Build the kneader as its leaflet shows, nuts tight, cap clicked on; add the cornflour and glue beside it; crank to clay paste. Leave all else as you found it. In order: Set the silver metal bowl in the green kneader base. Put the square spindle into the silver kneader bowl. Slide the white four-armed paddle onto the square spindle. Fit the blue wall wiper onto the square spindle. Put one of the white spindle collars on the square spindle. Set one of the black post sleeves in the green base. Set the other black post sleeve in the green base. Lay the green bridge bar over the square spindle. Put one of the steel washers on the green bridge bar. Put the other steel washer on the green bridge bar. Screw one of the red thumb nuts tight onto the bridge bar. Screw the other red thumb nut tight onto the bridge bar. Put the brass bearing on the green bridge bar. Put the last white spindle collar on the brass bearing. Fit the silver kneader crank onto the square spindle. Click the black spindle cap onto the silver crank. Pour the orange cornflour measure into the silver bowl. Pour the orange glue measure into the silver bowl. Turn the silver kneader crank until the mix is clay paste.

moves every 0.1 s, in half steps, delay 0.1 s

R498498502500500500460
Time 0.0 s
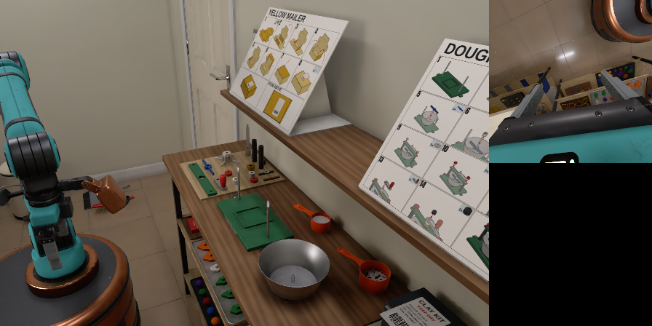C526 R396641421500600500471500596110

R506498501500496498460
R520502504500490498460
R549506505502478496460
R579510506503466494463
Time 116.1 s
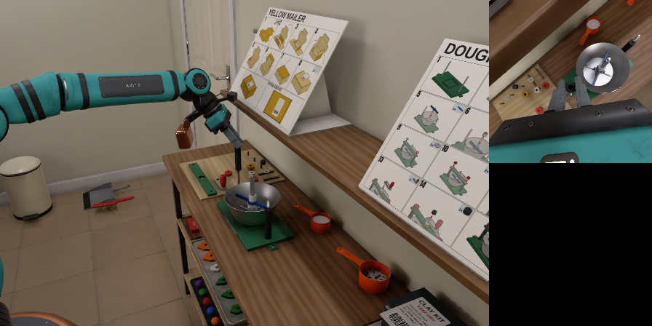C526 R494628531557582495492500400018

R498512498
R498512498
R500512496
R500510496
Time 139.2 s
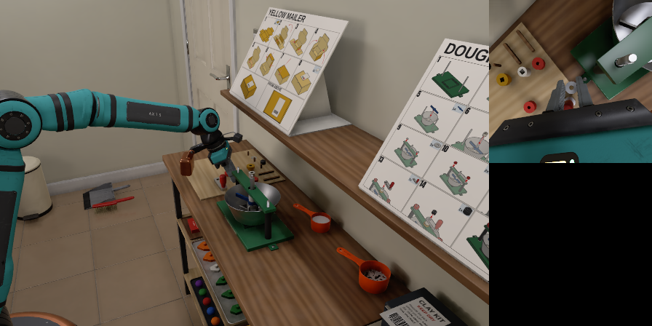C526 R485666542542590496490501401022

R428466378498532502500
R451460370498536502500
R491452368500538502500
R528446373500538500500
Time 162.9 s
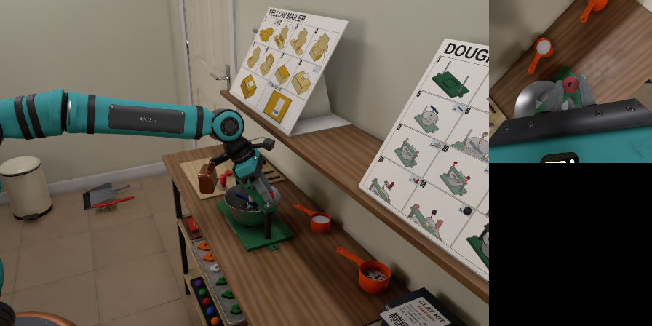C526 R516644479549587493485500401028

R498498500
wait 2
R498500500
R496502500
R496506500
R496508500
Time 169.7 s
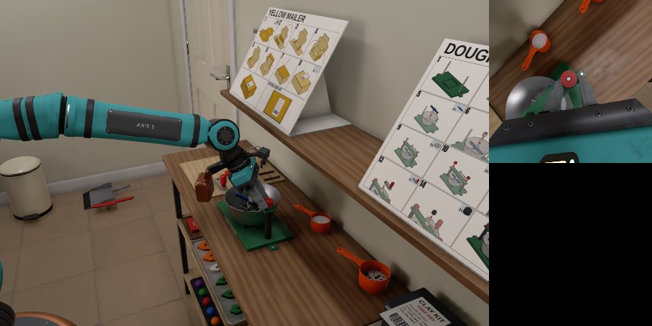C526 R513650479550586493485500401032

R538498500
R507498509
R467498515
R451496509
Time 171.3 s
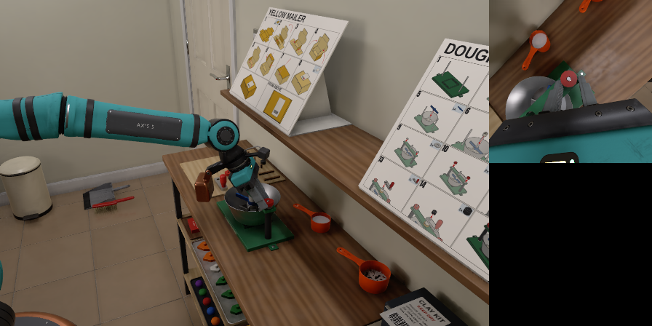C526 R513650479550586493485500401032

R538498500
R507498511
R467496515
R453496509
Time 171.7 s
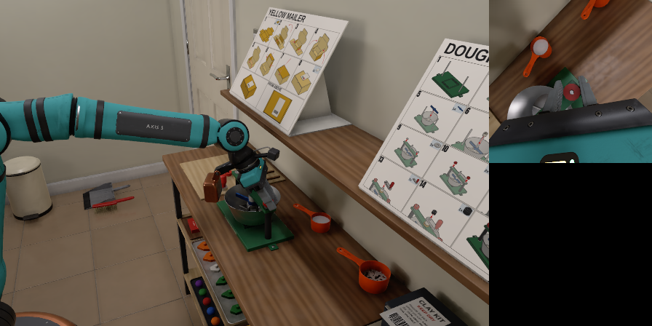C526 R518650479549587493485500401032

R458496498
R491496487
R528500483
R545500490
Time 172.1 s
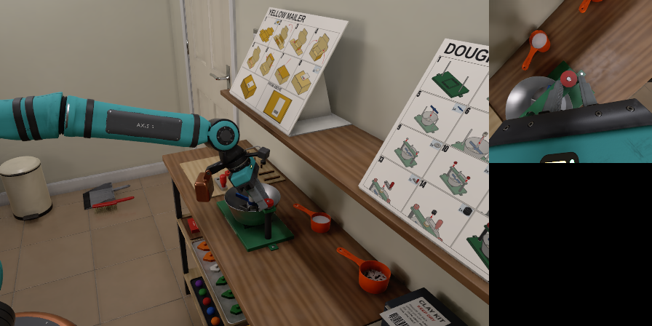C526 R513650479550586493485500401032

R538500502
R507498511
R467496515
R451496509
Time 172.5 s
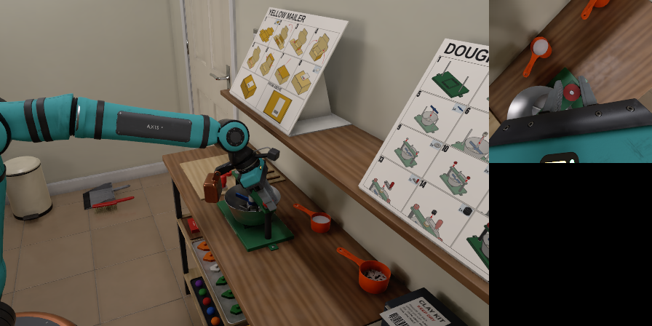C526 R518651479549587493485500401032

R458496498
R477496490
R493498489
R497498492
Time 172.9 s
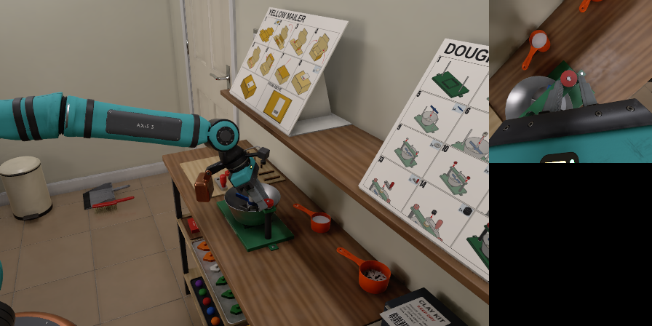C526 R512650480550586493485500401032

hold
hold
R523498490
R543498488
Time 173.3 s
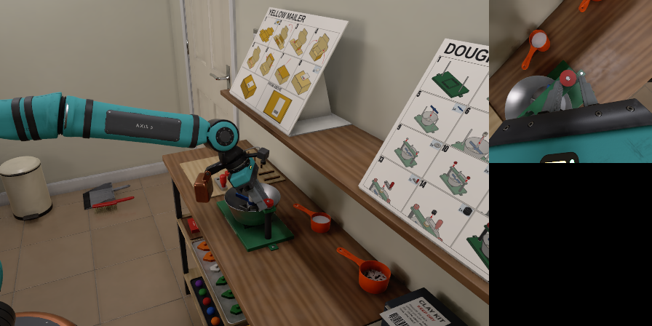C526 R512650479550586493486500401032

R548498495
R527498505
R487496513
R457496514
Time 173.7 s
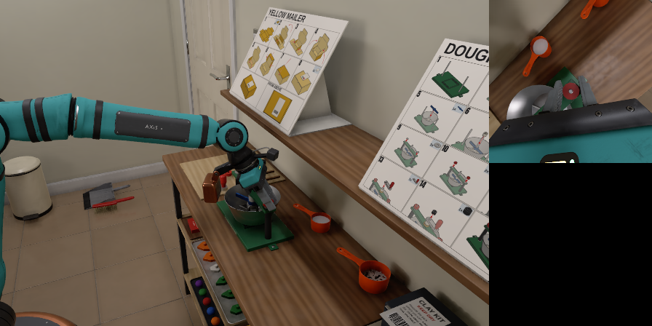C526 R518650479549587493485500401031

R454496502
R471496493
R510498483
R541500484
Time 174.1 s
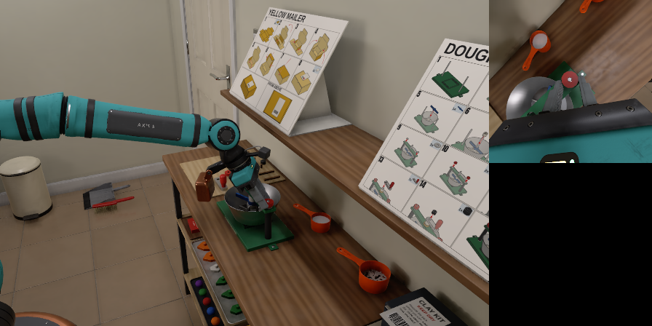C526 R512650479550586493485500401031

R544498496
R527498505
R487496513
R457496512
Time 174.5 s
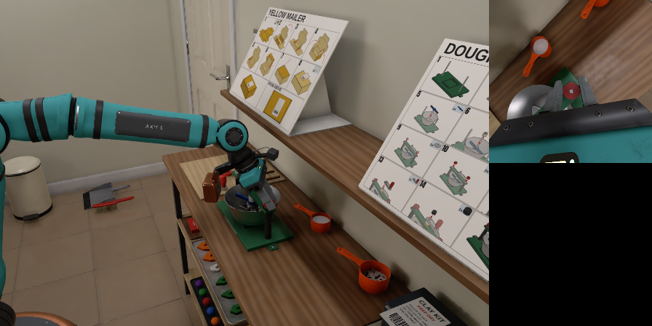C526 R518650479549587493485500401032

R452496505
R471496491
R511498485
R541500484
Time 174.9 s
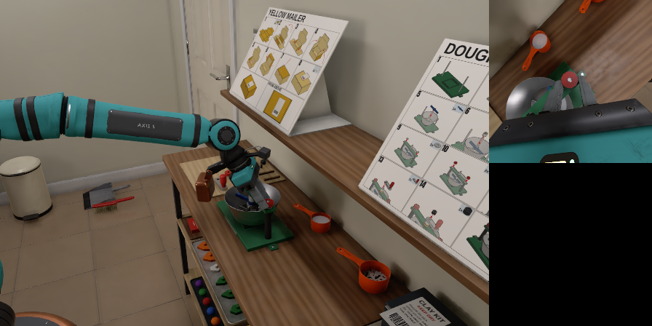C526 R512650479550586492485500401032

R544500496
R527498505
R487496513
R455496514
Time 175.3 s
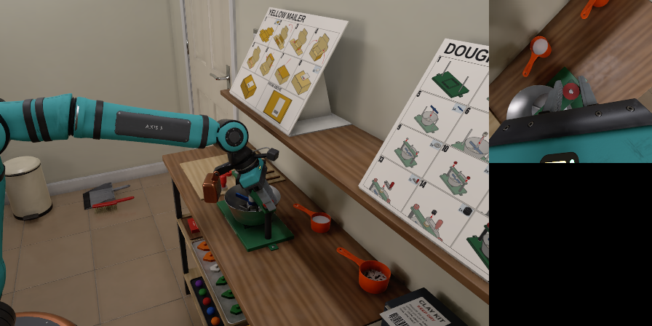C526 R518650479549587493485500401031

R452496503
R469496493
R511496485
R541500484
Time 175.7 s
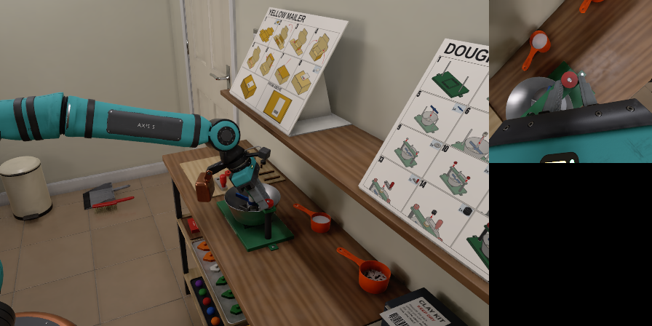C526 R512650480550586493485500401032

R546500494
R529500505
R489498513
R457496514
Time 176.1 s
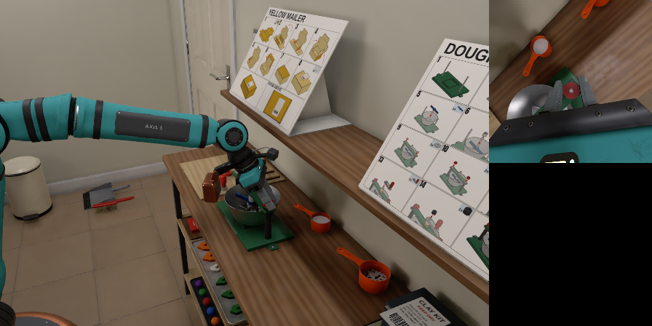C526 R518650479549587493485500401032

R452496503
R469496493
R509496485
R541498484
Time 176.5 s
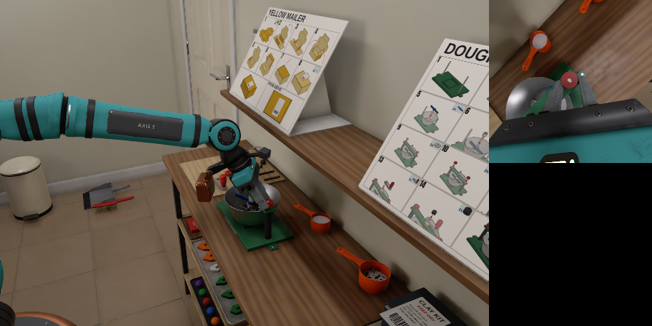C526 R512650480550586493485500401032

R546498494
R527500505
R487498513
R455496514
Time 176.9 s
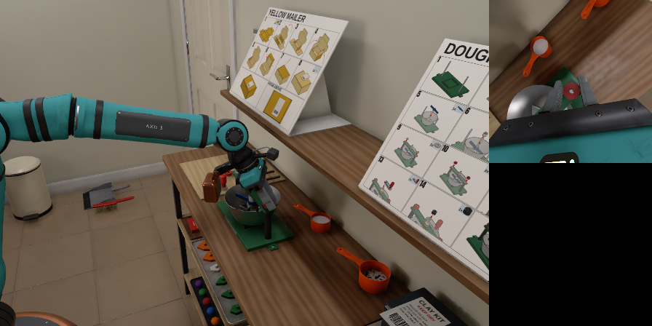C526 R518650479549587493485500401031

R452496505
R469496493
R509498485
R539498484
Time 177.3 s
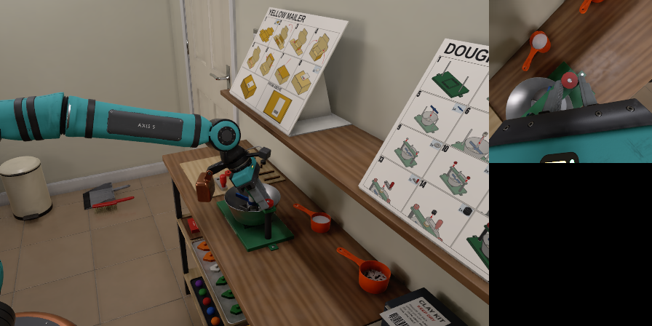C526 R513650480550586493485500401032

R544498494
R527500505
R489498513
R457498514
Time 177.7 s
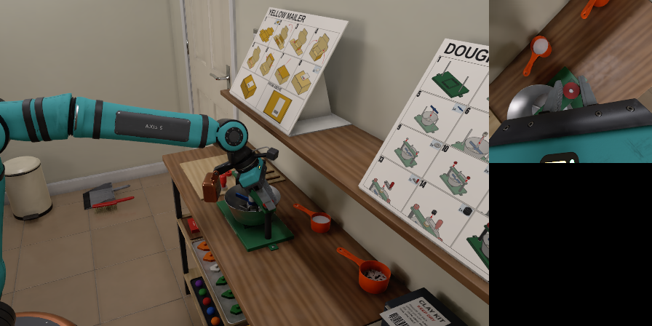C526 R518650479549587493485500401031

R452496503
R467494493
R509496485
R539498484
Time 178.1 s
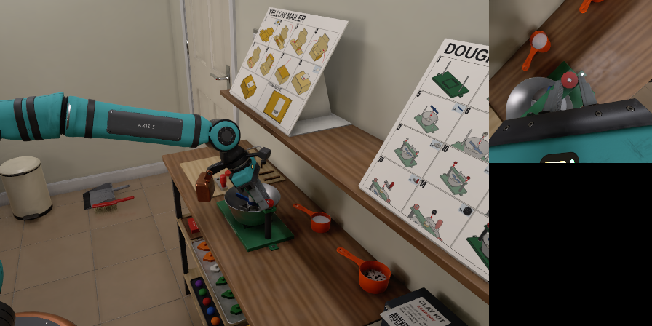C526 R512650479550586493485500401032

R533498493
R508498501
R488494505
hold
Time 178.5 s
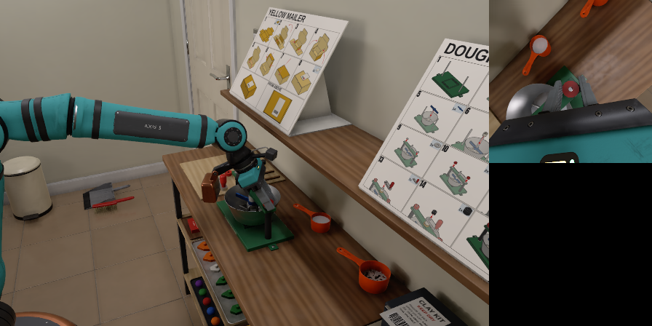C526 R517650479549587493485500401031

hold
hold
R498498500500500500469
hold
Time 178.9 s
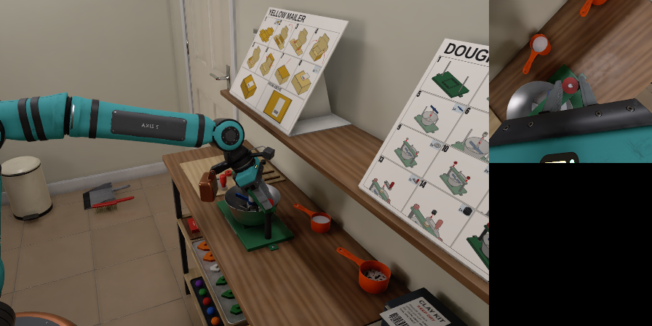C526 R515650479550587493485500401030

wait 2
R498498498500502500500
R498498498500514500500
R498498498500528500500
R498498498500540500500
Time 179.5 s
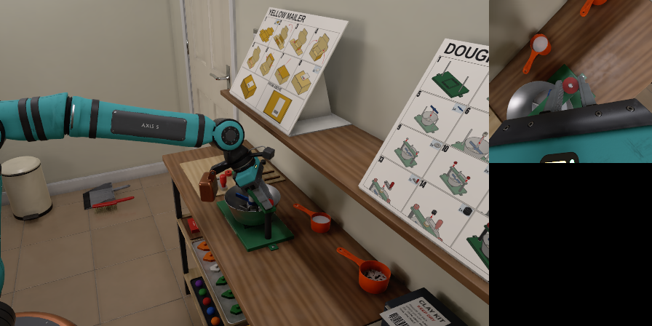C526 R515650479549587491483500402029

R498496498500540500500
R498496498502530500500
hold
hold
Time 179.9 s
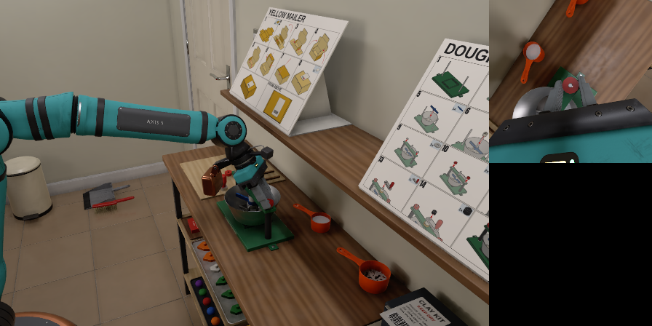C526 R515650479547587482463500407029

hold
hold
R498498498500516500500
R498498498500530500500
R498498498500542500500
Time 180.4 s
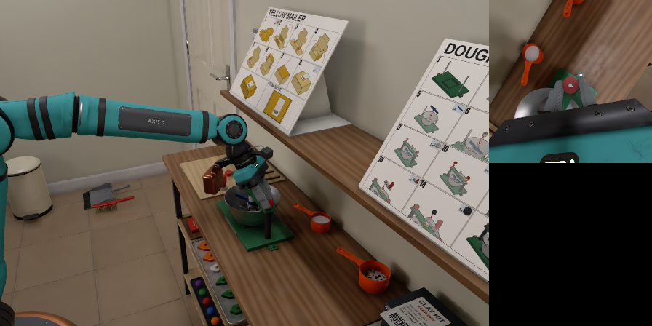C526 R515650479546587480459500409029

R498498498500544500500
R498498498500546500500
R498498498500542500500
R498498498500530500500
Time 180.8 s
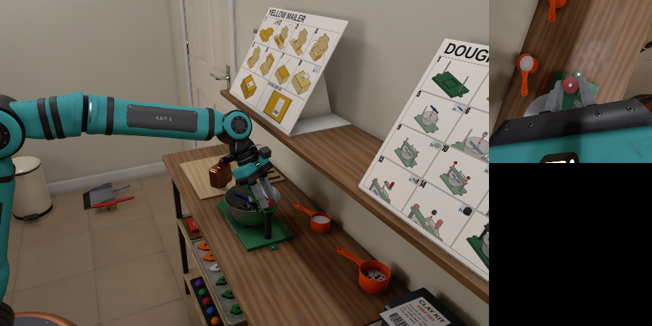C526 R515650479539586468438499422028

R498498498502516500500
hold
hold
hold
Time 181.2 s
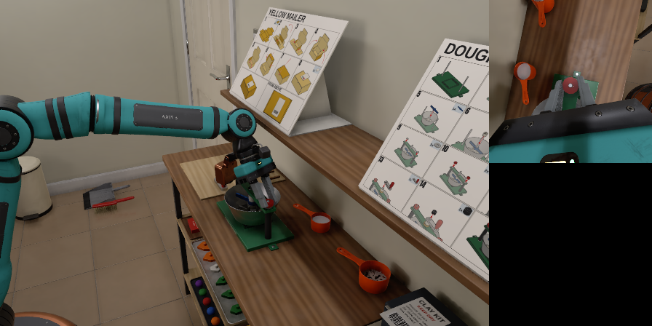C526 R515650479536587465431500428027

R498498498500504500515
hold
hold
hold
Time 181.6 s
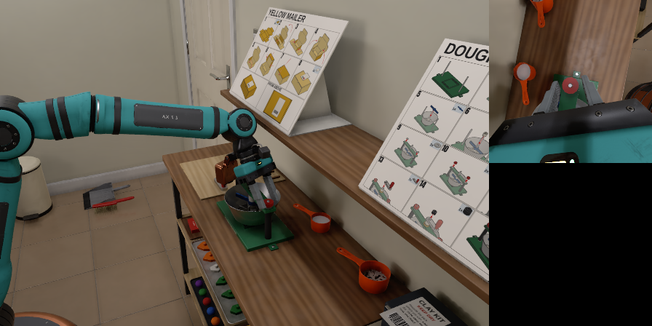C526 R515650479535587465430499429042

hold
hold
R492482505
R485470514502498498500
R466456525502498500500
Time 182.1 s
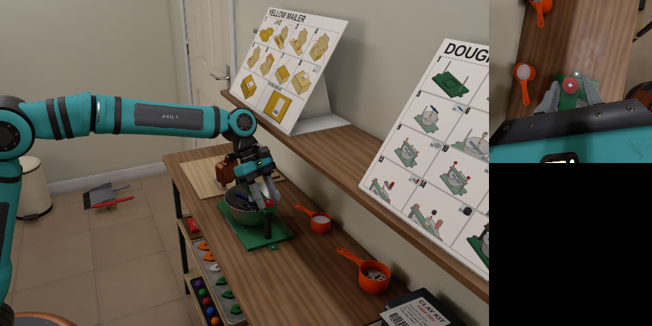C526 R514648479535587465430500429042

R447456537502498502503
R419472550505498506500
R398492564505498508500
R389510577507494507500
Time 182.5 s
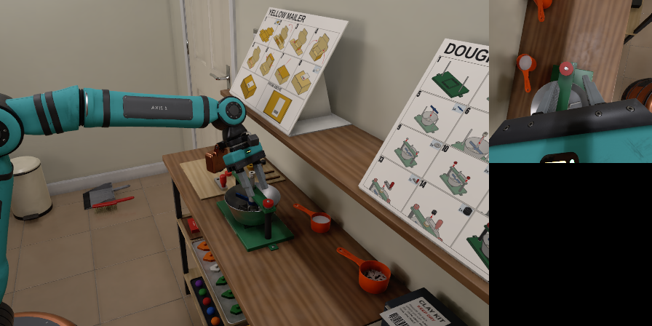C526 R503643487534588467431500428045

R392516589505492508500
R405522602503488506500
R421526614500484504500
R436530625500480500500
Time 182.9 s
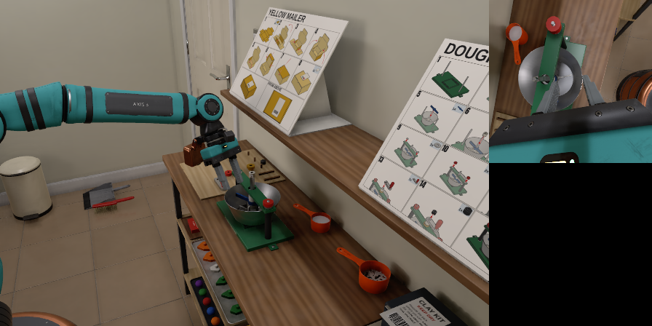C526 R487647502533589470435499424045

R446532630498476498500
R453532631498476496500
R457534633498476496500
R463534634498476496500
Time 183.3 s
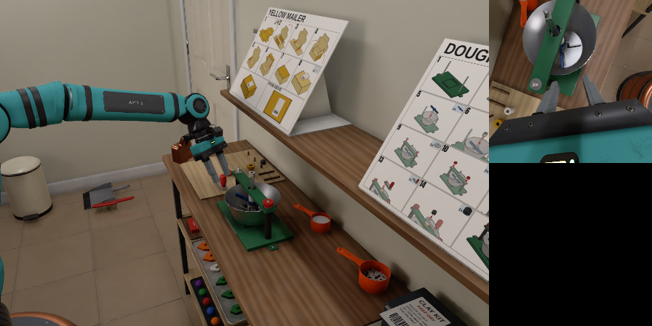C526 R478652524539588473446498416045

R471534635498476496500
R481536634500476496500
R491538637500478496500
R501538637502478496500
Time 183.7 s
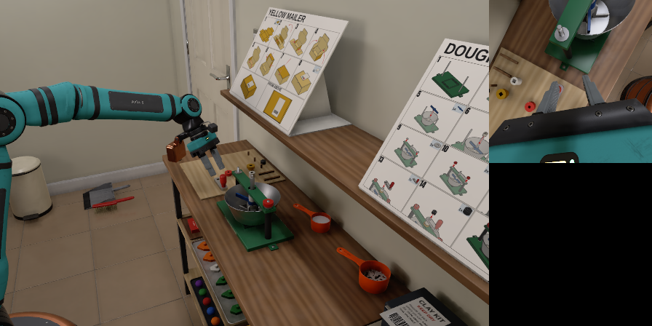C526 R474659547544587477457498410045

R509538636502480498500
R517538629504480498500
R522534618504482498500
R519528595504486498500
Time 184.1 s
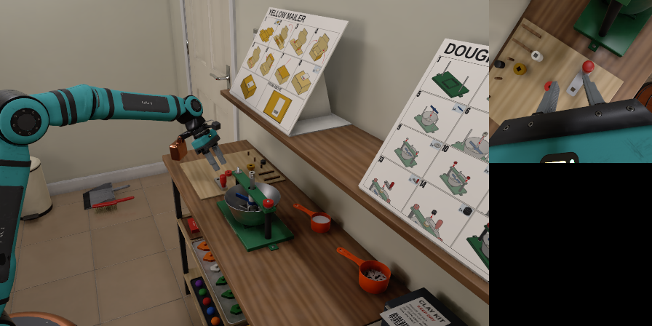C526 R476665569547587483467499406045

R517518567502490500500
R510508537502494500500
hold
hold
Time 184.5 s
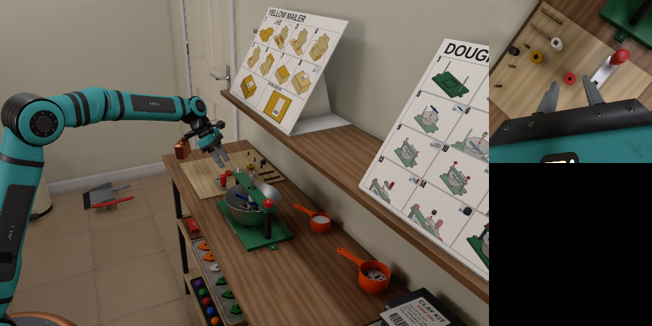C526 R478668578548587486471500404045

hold
hold
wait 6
R500510496
R502522498
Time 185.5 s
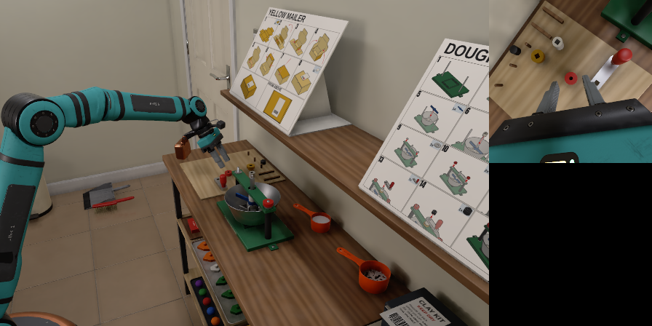C526 R478668578548587486472500404045

R510538495
R516544494
R519538492
R515528492
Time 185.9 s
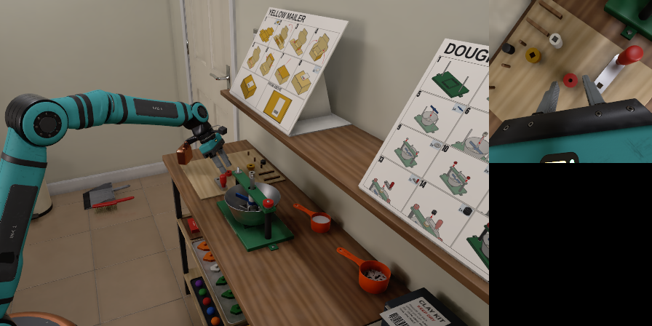C526 R480675577548587486472500404045

R510514495
hold
R502500498
R500498498500500500460
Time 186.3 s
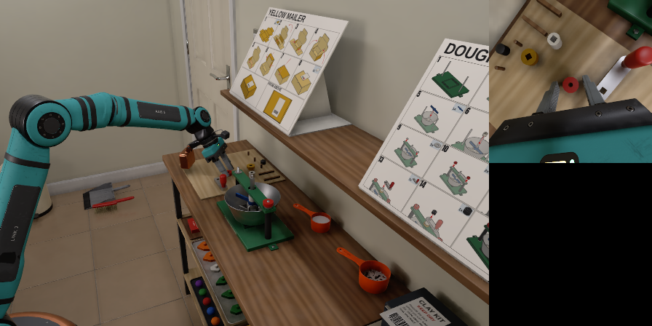C526 R482678577548587486472500404045

R500498498500500500460
R498496498500500500464
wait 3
R500484496
R501468490
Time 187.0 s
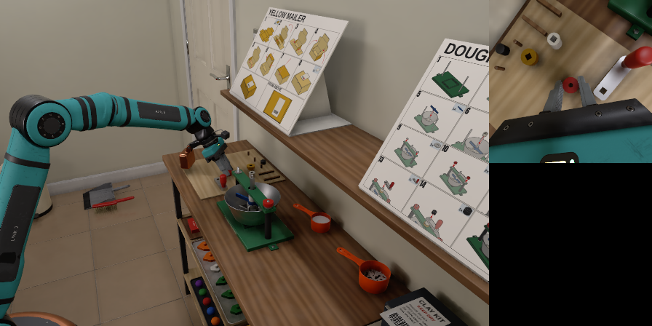C526 R482678577548587486472500404029

R503448470500498500500
R505436445
R508424417500496500500
R510414401500494500500
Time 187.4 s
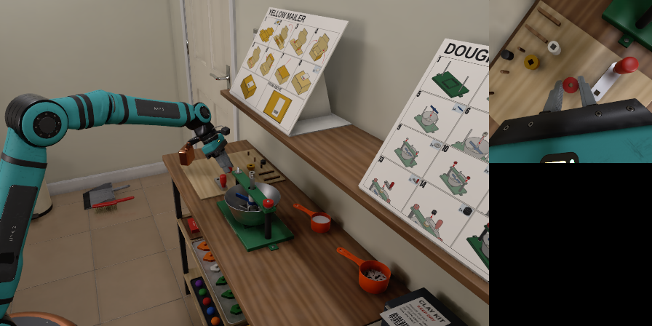C526 R483670572548587486473500404029

R511410390500494500500
R515406388500494500500
R519410386500494498500
R523414385500492498500
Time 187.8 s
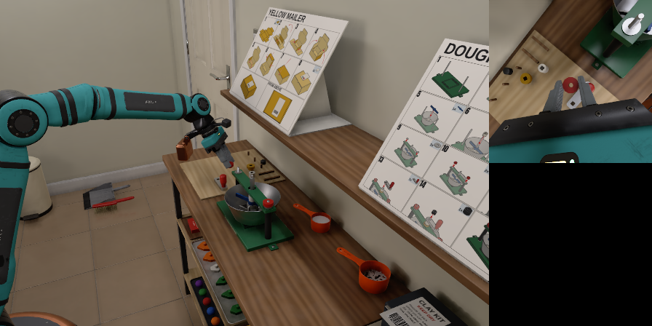C526 R485656555549587488476500403029

R529426387500490500500
R532438394500488500500
R530462415500490500500
R526482437500492498500
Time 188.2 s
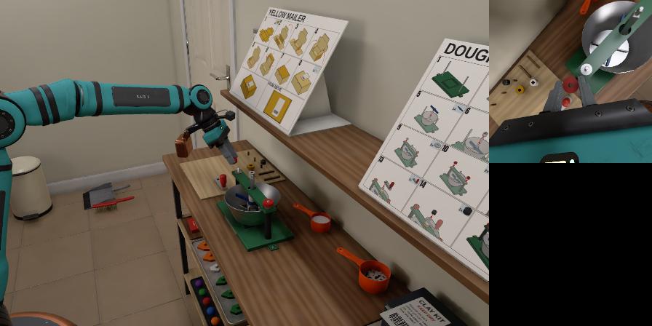C526 R490644537549587492482501402029

R514494462
hold
R501498492500498500500
hold
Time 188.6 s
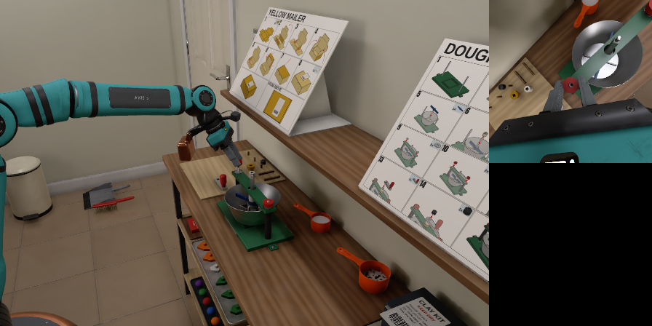C526 R493643531550586493485501401029

hold
R498496498
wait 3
R500498498
R500502498
R500506498
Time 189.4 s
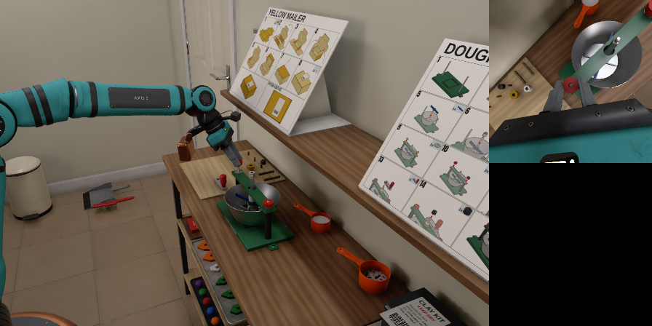C526 R493643531550586493486500401029

R498510498500502500500
R498512498
R498512498
R500512498500500500500
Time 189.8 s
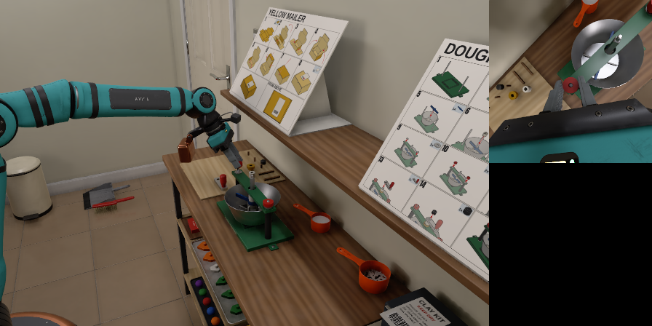C526 R493645531550586493485500401029

R500512498
R498512498
hold
hold
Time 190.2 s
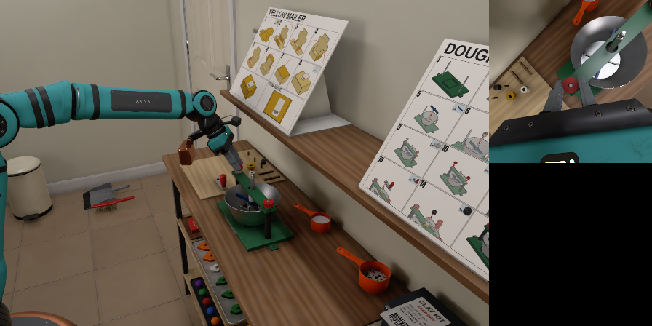C526 R493648531550586493485500401029

hold
R498496498
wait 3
R498496498500500500510
hold
R504500498
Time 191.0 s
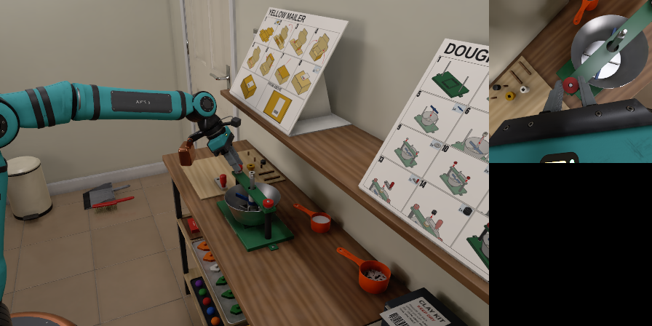C526 R493648531550586492485500401039

R516508498
R514514503
R489512507500500500492
R462502504
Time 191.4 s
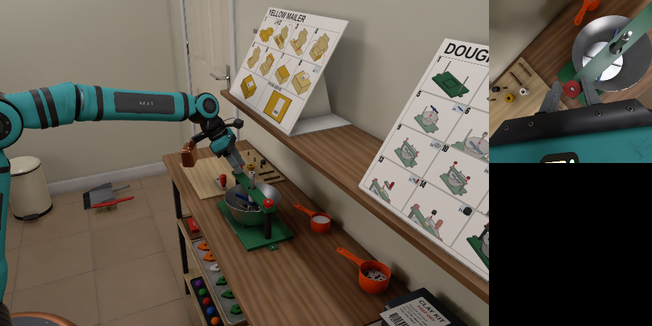C526 R495650531550586492485500401034

R459498496
R483498486
R520498482
R543498486
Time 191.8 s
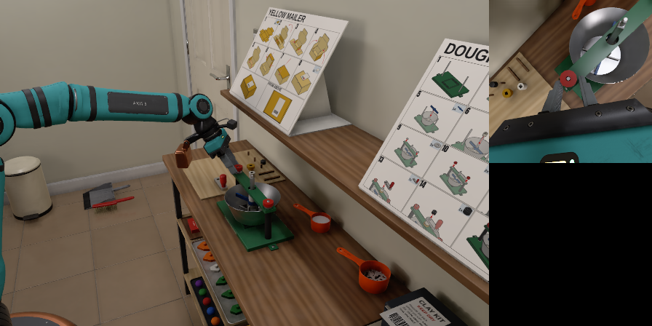C526 R491650531550586493485500401032

R542498496
R517498506
R475496514
R453496511
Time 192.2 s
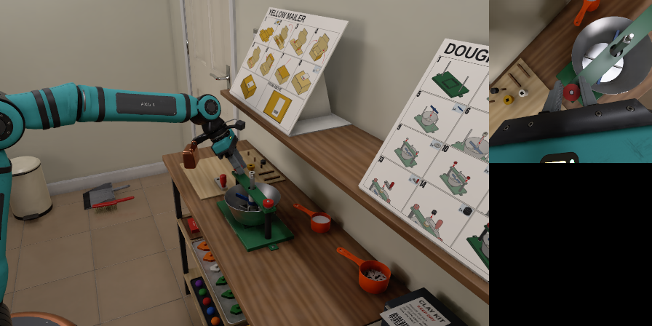C526 R495650531550587492485500401033

R455494496
R483494488
R522496482
R545498486
